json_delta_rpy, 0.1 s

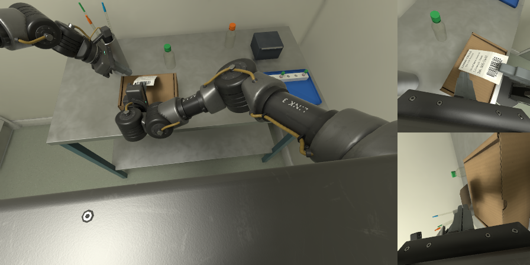R 564 143 158, 94 -4 -34, -34 1 -94, 0. L 640 202 155, 14 -56 -82, -97 -24 0, 0. Base. Camera 111 -6 688, 42 -5 -91, -11 -99 0

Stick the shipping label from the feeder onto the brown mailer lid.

{"right": {"position": {"x": -0.9, "y": -0.6, "z": -4.2}}}
